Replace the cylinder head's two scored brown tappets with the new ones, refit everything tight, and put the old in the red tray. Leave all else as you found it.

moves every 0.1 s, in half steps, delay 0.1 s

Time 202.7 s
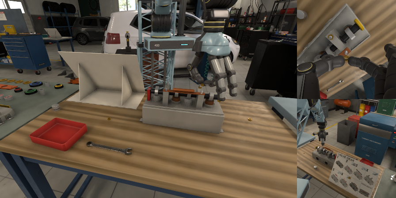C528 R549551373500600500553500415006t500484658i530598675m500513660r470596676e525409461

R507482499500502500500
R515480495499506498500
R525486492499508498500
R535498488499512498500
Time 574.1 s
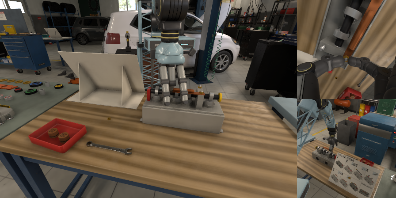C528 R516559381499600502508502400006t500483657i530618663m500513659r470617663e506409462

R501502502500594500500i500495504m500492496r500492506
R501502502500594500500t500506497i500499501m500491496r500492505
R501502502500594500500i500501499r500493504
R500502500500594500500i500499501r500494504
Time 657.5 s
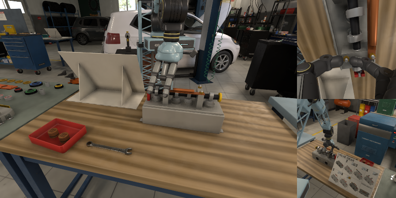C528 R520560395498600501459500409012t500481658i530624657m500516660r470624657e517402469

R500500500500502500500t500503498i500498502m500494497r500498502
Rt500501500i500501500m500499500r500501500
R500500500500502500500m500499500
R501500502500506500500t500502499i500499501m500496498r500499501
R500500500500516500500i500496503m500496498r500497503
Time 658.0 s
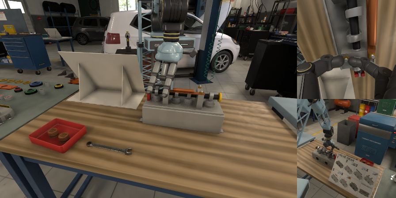C528 R520560395498600501458500409008t500483657i530625657m500514659r470625657e517402469

R500500500500544500500t500503499i500496503r500496503
R498502501500576500500i500497503r500496503
R500502500502592499500i500494505m500496498r500497502
R500502500502596499500t500503499i500493505m500495498r500494505
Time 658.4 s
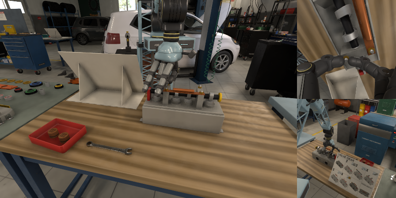C528 R520560395499600501433500426007t500483657i530620660m500513659r470620661e521402469

R500502500500594500500i500495504m500494498r500492506
R500502500501594502500t500504498i500495503m500493497r500492505
R500502500500596500500t500505498i500494504r500495503e534504497
R500502500500596500500m500492496r500494504
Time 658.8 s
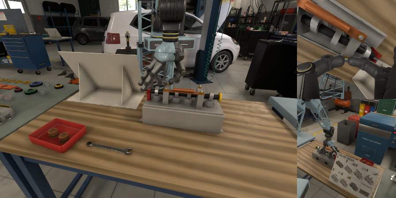C528 R520560395500600502403500476006t500483657i530614665m500513659r470613666e529402469

R500502500500594500500t500506497i500493504m500491496r500493504
R500504500502594499500i500493504m500490496r500492505
R500504500502594499500i500492505r500493504
R500504500502588499500i500492504r500493504
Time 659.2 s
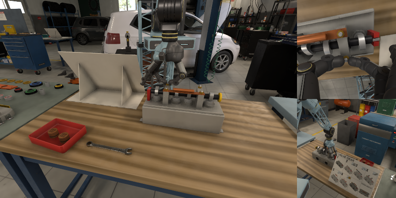C528 R520560396501600501410501543006t500484658i530607670m500513659r470605671e536403469

R499504498501556502500i500493503m500491496r500494503
R499504498501522502500t500505497m500492496
Ri500497501r500497501
hold
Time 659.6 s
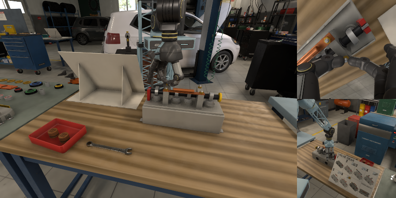C528 R520560396502600501442500582006t500484658i530596675m500513659r470597675e542404469

Rt500504498m500494497
Rt500501499i500501500m500498499r500501500
R499502498500496500500t500499500m500500501
R499502498500492500500m500501500
R499502498500482500500t500498500
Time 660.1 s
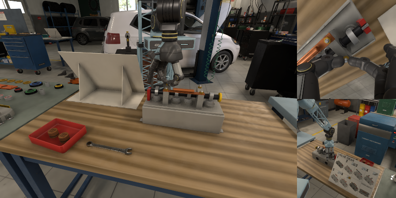C528 R520560395502600501441500581007t500483657i530596675m500513659r470596676e542404469

R500502500500452500500m500502500
R500500500500422500500t500498500m500502500
R500498500500408500500
R500498500500406500500
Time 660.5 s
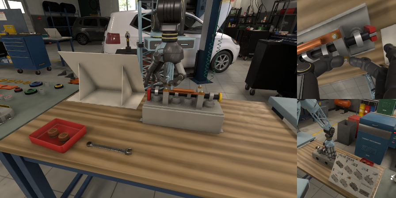C528 R519560395501600502415500552011t500481657i530597675m500515659r470596676e539404468

R503500500499406498500i500506497r500507496e453494503
R500500500499406498500i500515491m500501500r500515491
R497500500498406501500i500517490m500501501r500517490
R500498500498406501500i500516490r500516489
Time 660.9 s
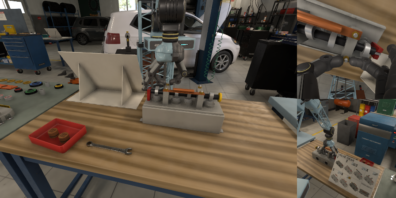C528 R519560395500600502401500487012t500481657i530606670m500516659r470606670e530403469

R503500500500406500500t500500501i500512492r500513490
R500500500500406500500i500510492r500510492
R500500500500406500500
R501500502500412500500r500503497
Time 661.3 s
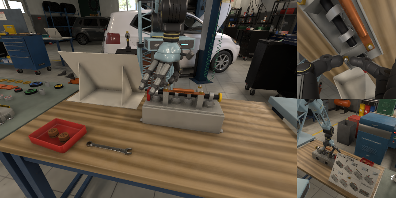C528 R519560395499600502425500434013t500481658i530622660m500517660r470621660e523402469

R500500500500444500500i500504496r500502499
R500500500500478500500
hold
hold
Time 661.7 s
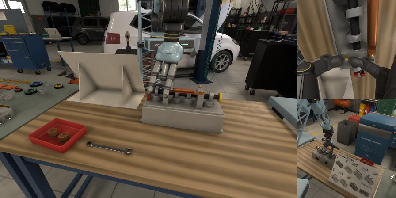C528 R520560395498600501459500409013t500481658i530621660m500517660r470625657e518402469

R498500501t500502500i500504496m500498500
R498500501500502500500t500501500m500499500
R500500500t500504498i500502498m500494497r500498502
R500500500500504500500t500501500i500504496m500499500r500500499
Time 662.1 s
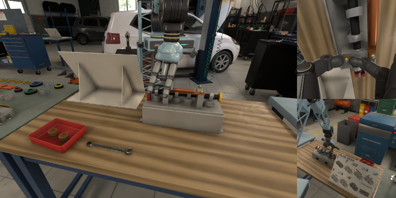C528 R520560396498600501458500409010t500482658i530621661m500516660r470625657e518402469

R500500500500506500500t500501499m500498499r500500499
R500500500500514500500t500502499i500503497m500497499r500499501e496500498
R500500500500544500500i500501499m500496499r500499500
R500502500502576499500i500501499r500499500
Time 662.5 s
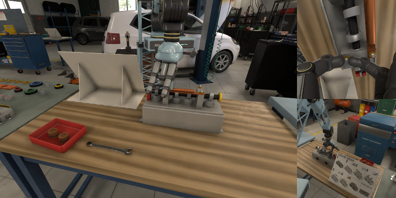C528 R520560395498600501451500413007t500484657i530619662m500514659r470621661e518402469

R500502500502592499500t500503499i500501499m500496498r500498501
R500502500500596500500i500501499m500495498r500494505
R500502500500596500500t500504498i500500499m500494497
R500502500500596500500i500499500m500493497r500493505
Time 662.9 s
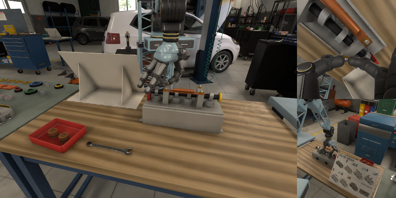C528 R520560395499600502408500460007t500484657i530616665m500513659r470617663e524402469

R500502500500594500500t500505498r500493504
R500502500500594500500i500501499m500492496r500493504
R500502500500594500500t500506497i500502499m500491496r500492505
R499504498502596499500i500501499m500490496
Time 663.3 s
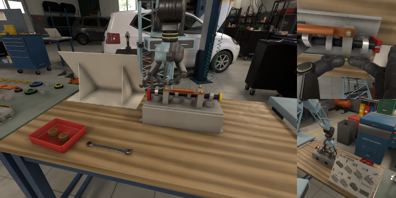C528 R520560396501600502404501527006t500484657i530610669m500513659r470608669e533403469

R499504498502596499500t500507496m500490495r500493504
R499504498501588502500t500506497i500498501r500492504
R499504498501556502500i500494504m500491496r500493504e523506499
R499504498500522500500i500493504r500495503
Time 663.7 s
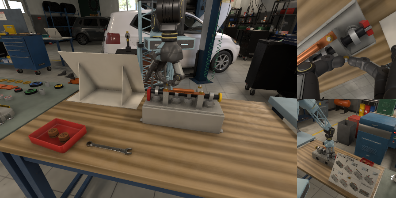C528 R520560396502600501439500579006t500484657i530610669m500513659r470599674e541404469

hold
Ri500496502r500498501
Rt500504498i500498501m500494497r500499500
R499502498t500501499i500501500m500498499r500500499
